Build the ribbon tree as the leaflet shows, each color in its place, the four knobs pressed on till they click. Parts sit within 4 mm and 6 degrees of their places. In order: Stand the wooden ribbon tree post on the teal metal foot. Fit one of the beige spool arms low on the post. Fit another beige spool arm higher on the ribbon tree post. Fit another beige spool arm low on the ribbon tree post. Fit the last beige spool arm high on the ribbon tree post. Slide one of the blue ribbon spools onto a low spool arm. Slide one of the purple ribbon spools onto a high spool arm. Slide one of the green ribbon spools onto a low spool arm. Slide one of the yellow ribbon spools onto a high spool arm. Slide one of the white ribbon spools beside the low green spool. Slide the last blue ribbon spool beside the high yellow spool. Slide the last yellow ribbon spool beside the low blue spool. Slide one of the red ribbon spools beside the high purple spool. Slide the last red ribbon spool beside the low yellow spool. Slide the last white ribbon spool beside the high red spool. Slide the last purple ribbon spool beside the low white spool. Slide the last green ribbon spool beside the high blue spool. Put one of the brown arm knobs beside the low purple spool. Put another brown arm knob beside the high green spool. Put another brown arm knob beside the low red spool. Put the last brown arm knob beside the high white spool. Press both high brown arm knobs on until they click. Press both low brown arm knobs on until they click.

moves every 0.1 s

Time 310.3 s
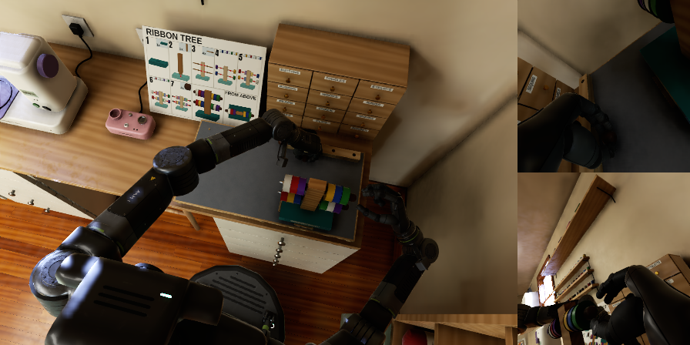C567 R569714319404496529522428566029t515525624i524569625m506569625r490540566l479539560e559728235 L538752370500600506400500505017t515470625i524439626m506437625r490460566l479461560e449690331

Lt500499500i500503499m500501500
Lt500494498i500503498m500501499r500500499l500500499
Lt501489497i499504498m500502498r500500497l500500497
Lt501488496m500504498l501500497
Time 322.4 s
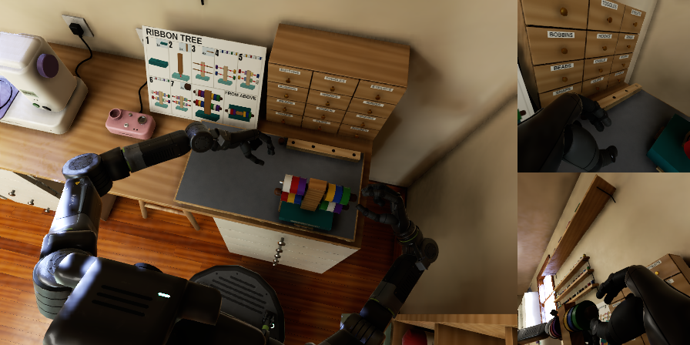C567 R569714320404497529522428566029t515525624i524569625m506569625r490540566l479539560e560728235 L505740366559570459438506422029t515476624i524431626m507431626r490460566l479461559e391699333

L515499523509491518500
L514500521509489517500
L514500519508488517500
L513500518508487517500
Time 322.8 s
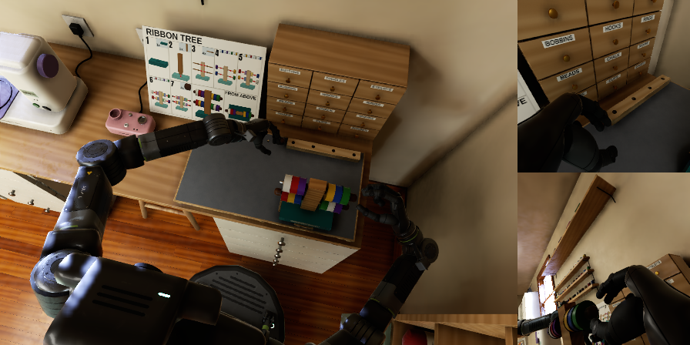C567 R569714319404497529522428566029t515525624i524569625m506569625r490540566l479539560e559728235 L511740375544586475447502415029t515476624i524431626m507431626r490460566l479461559e402693339

L512500516507486516500
L512499514507485515500
L511500512506484515500
L511501511505484515500
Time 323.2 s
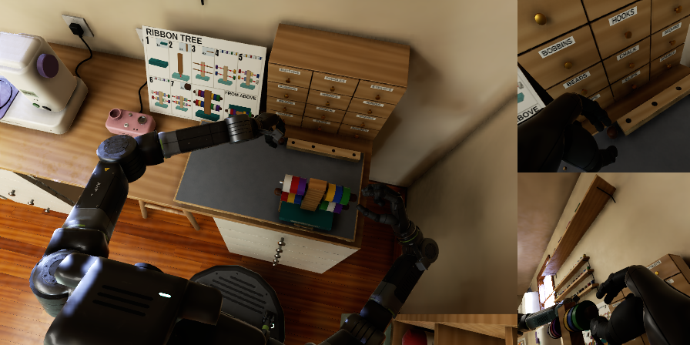C567 R569714319404497529522428566029t515525624i524569625m506569625r490540566l479539560e559728235 L515741382529595489465501406029t515476624i524431626m507431626r490460566l479461559e416691340

L510502510504483515500
L509502508503483514500
L507503506502484513500
L505504505502485512500
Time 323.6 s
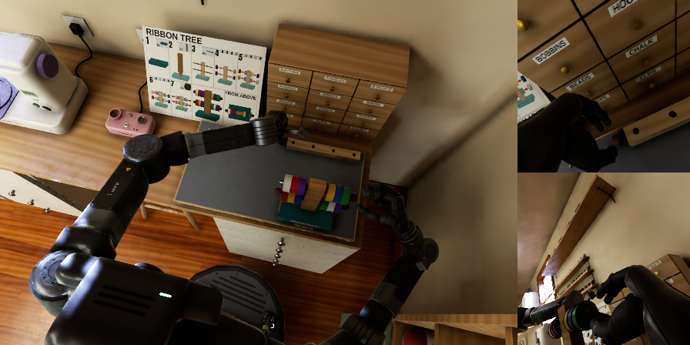C567 R569714319404496529522428566029t515525624i524569625m506569625r490540566l479539560e559728235 L518743386512599498486500401029t515476624i524431626m507431626r490460566l479461559e432688338

L503504503501487509500
L501503501501490507500
L500502500500494504500
L499500499
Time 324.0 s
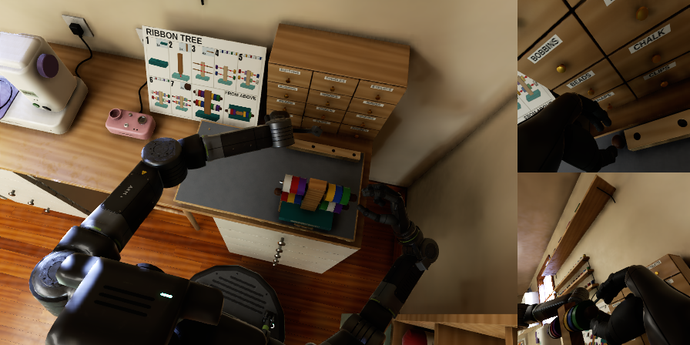C567 R569714319404496529522428566029t515525624i524569625m506569625r490540566l479539560e559728235 L519744387502600500500500400029t515476624i524431626m507431626r490460566l479461559e443687335

hold
hold
hold
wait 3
L498499499
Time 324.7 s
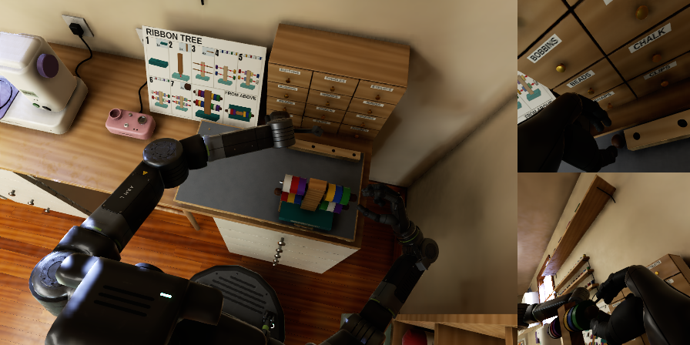C567 R569714319404496529522428566029t515525624i524569625m506569625r490540566l479539560e559728235 L519744387502600500501500400029t515476624i524431626m507431626r490460566l479461559e443687335

hold
hold
hold
L499507499e503500499
L500516499
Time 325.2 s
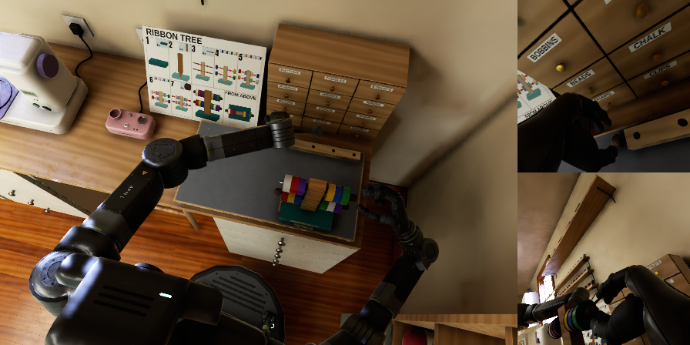C567 R569714319404497529522428566029t515525624i524569625m506569625r490540566l479539560e559728235 L519745386502600500501500400029t515476624i524431626m507431626r490460566l479461559e443687335

L500520499
L499518499
L499510500
hold
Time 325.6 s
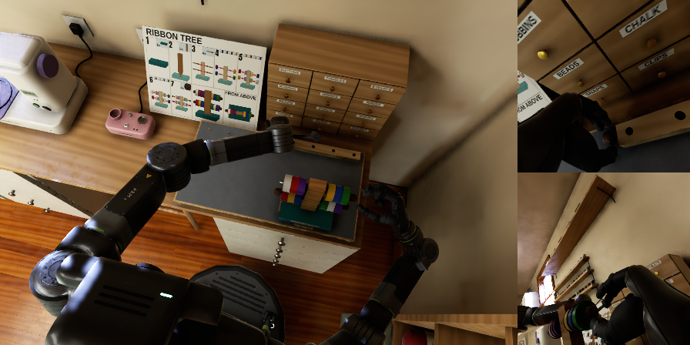C567 R569714319404497529522428566029t515525624i524569625m506569625r490540566l479539560e559728235 L519752386502600499501499400029t515476624i524431626m507431626r490460566l479461559e444690333

hold
hold
Lt500496500i500506500m500506500
hold
Lt500496500i500506499m500506499
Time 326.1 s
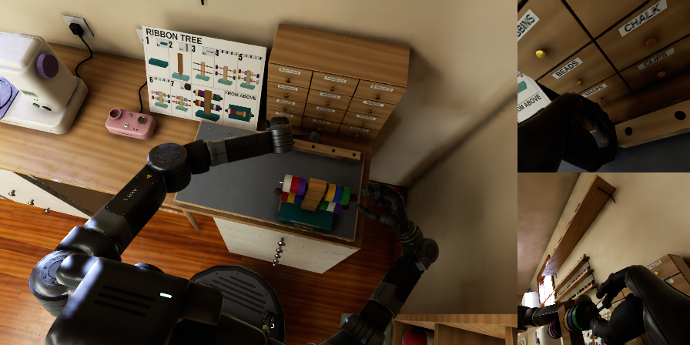C567 R569714319404497529522428566029t515525624i524569625m506569625r490540566l479539560e559728235 L519752387502600500501500400021t515472624i524436626m507436626r490460566l479461559e444690333

Lt500496500i500506499m500506499
Lt500496500i500506500m500506500
Lt500501500m500502500
Lt500497499i499500500
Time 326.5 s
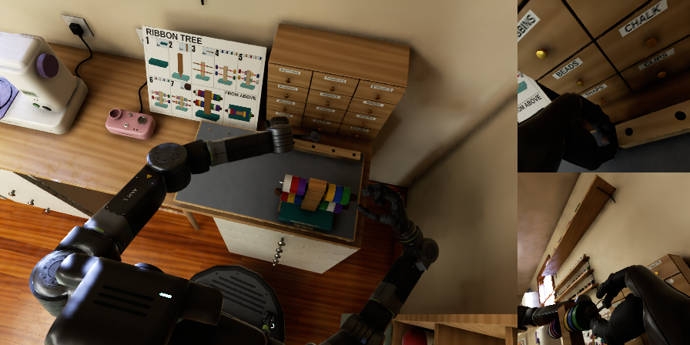C567 R569714319404497529522428566029t515525624i524569625m506569625r490540566l479539560e559728235 L519752387502600500501500400017t515472625i524441626m507440626r490460566l479461559e444690333

Lt500492498i499500499m499502498r500500498l500499498
Lt501489497i499501498r500500497l501500497
Lt500493499i499502499
Lt500494499i499504499m500504499r500500497l501500498
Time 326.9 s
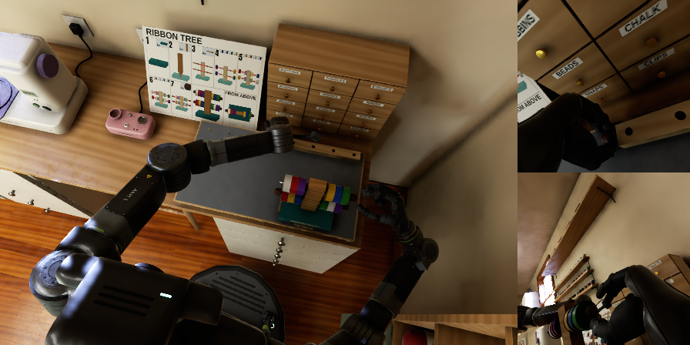C567 R569714319404496529522428566029t515525624i524569625m506569625r490540566l479539560e559728235 L519752387502600500501500400016t515469624i524439625m506439625r490460563l479461557e444690333

Lt500494499m500505498r500500497l500500498
Ll500500498
Lt500493498r500500497l500500498
Lt500492498m500504499l500499498
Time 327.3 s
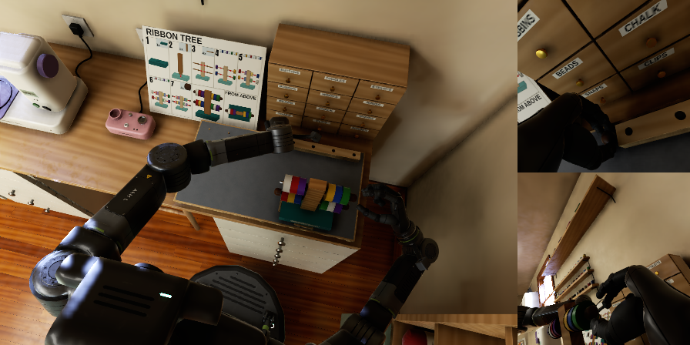C567 R569714319404497529522428566029t515525624i524569625m506569625r490540566l479539560e559728235 L519752387502600500501500400015t515470624i523440625m506439625r490460560l479461554e444690333

Lr500499497l500499498
Ll500499498
Li500504499
Lm500505498r499499499l500499499
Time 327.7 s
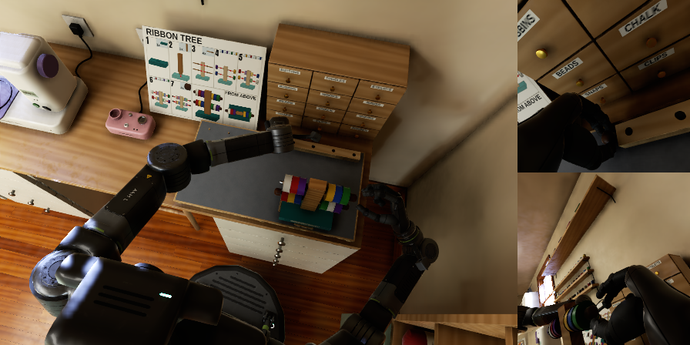C567 R569714319404497529522428566029t515525624i524569625m506569625r490540566l479539560e559728235 L519752387502600500501500400015t515470624i524440625m506439625r490459557l479460552e444690333

Lt500491498l500499499
L499495499r500499499
L498486499r500499499l500499499
L498478498500500497500
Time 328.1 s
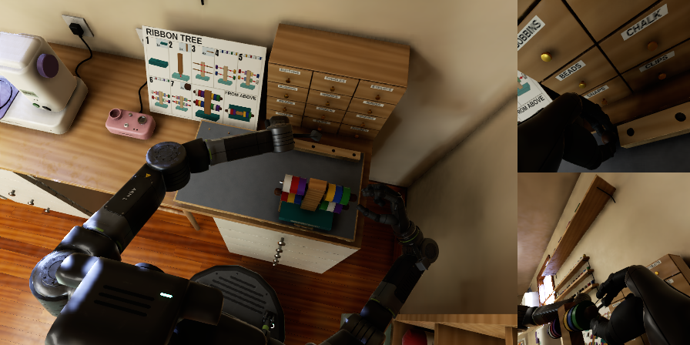C567 R569714319404496529522428566029t515525624i524569625m506569625r490540566l479539560e559728235 L519749386502600500501500400015t515470624i524440625m506439625r490458556l478458551e444689334

L497479496500500491500i499504499
L496482491499500485500
L495483486499501481500e460506511
L495482481498501479500
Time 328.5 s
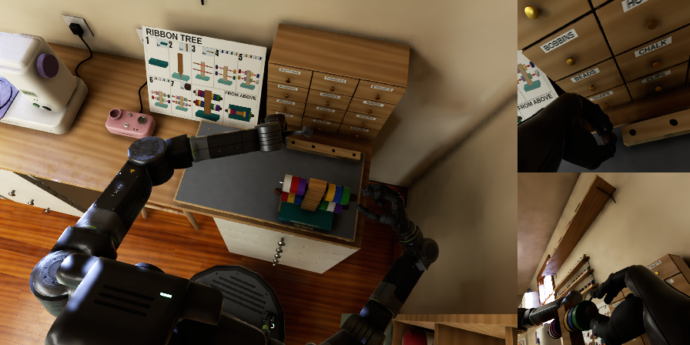C567 R569714319404497529522428566029t515525624i524569625m506569625r490540566l479539560e559728235 L519742383522598499500499400015t515470624i524440625m506439625r490457556l478458551e433690338

L495481477498501478500
L494480475497501478500
L494481473498501478500
L493482472498501478500
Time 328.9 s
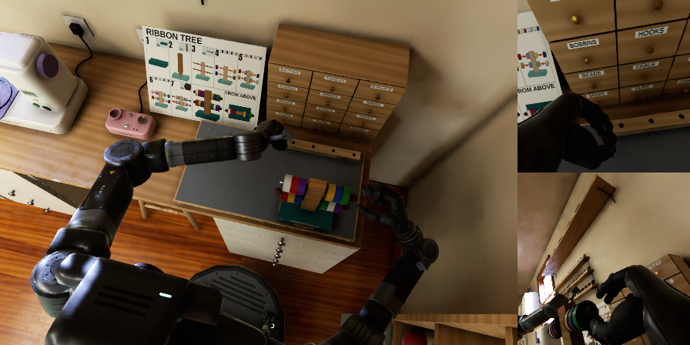C567 R569714319404496529522428566029t515525624i524569625m506569625r490540566l479539560e559728235 L518735373549587496498497400015t515470624i524440625m506439625r490457556l478458551e417695339

L493482471497502478500
L492482471497502478500e465514491
L492483471497502478500
L491484470497502478500
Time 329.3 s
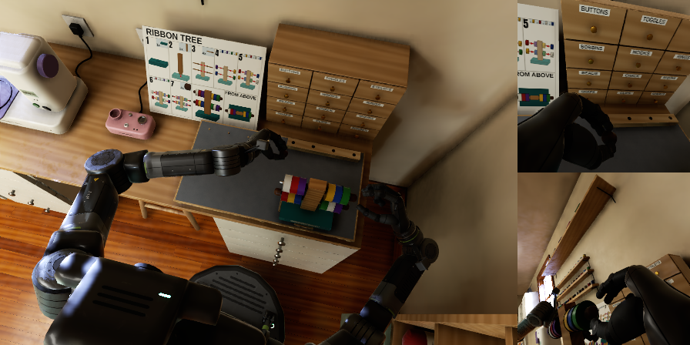C567 R569714319404497529522428566029t515525624i524569625m506569625r490540566l479539560e560728235 L516728362571569492495494400015t515470624i524440625m506439625r490457556l478458551e403701335

L491484470497503478500
L490484470497503478500
L489485471496503478500
L489486471495503478500e473520476
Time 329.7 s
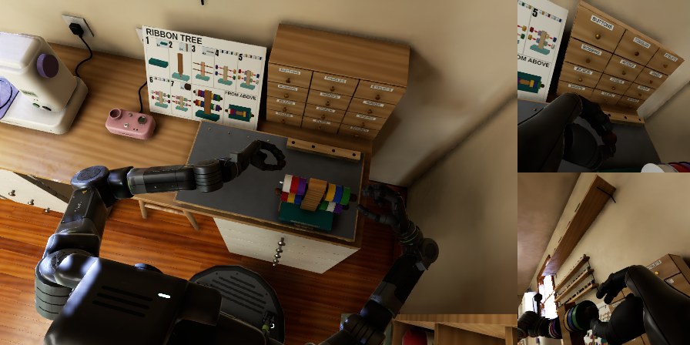C567 R569714319404497529522428566029t515525624i524569625m506569625r490540566l479539560e560728235 L513721351588546486489492401015t515470624i524440625m506439625r490457556l478458551e392709327

L488486472495503478500e475520473
L487487473495503478500e477521470
L487489475495503479500
L487491477494504479500
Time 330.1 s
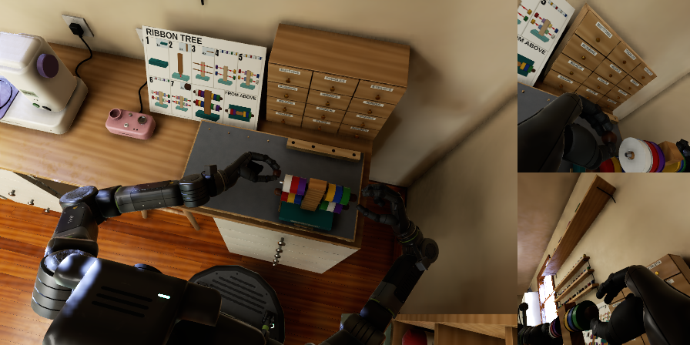C567 R569714319404497529522428566029t515525624i524569625m506569625r490540566l479539560e560728235 L509716340596519481482489402015t515470624i524440625m506439625r490457556l478458551e383717316

L488492481493504480500
L490495486493503483500
L495497491494502487500
L498499495496501491500
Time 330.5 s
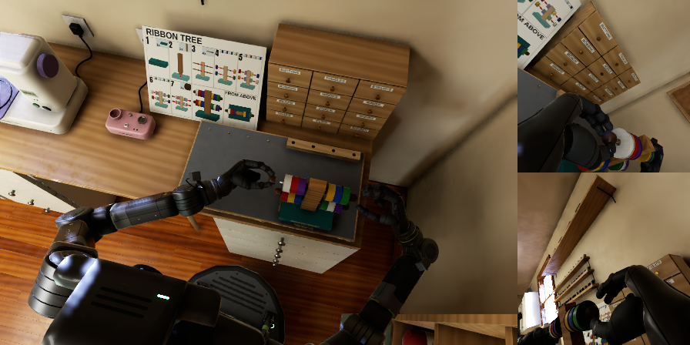C567 R569714319404497529522428566029t515525624i524569625m506569625r490540566l479539560e560728235 L506713335597497476476485404015t515470624i524440625m506439625r490457556l478458551e379724305

L500499498498501495500
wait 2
L499500500
hold
L501500500
